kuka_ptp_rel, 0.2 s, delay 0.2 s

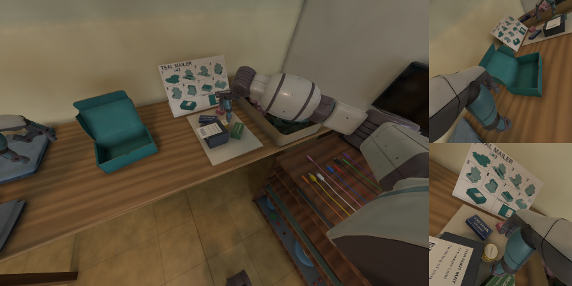R joints 78 60 -50 109 43 -76 54, 761 -349 115, 0 0 -100, 98 -20 0, 82, tips 21 7 153, 29 109 154, 6 109 155. L joints 106 71 -75 98 96 -53 -21, 761 394 205, 8 1 -100, -73 68 -5, 50, tips 21 -10 153, 21 -106 155, 9 -54 93. Torso joints 404. Base. Camera 218 -33 591, 59 -27 -76, -42 -91 0

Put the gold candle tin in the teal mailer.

R: PTP_REL {A1 -1.81, A2 -0.38, A3 -0.39, A4 -0.65, A5 -1.49, A6 1.97, A7 0.09}
R: GRIP(72.0)
R: SET_thumb({thumb_x 0.1, thumb_y 5.4, thumb_z 0.0})
R: SET_index({index_x 0.0, index_y -2.5, index_z 0.0})
R: SET_middle({middle_x 0.0, middle_y -0.2, middle_z 0.0})
L: PTP_REL {A1 0.01, A2 0.04, A3 0.01, A4 0.05, A5 0.00, A6 0.01, A7 0.01}
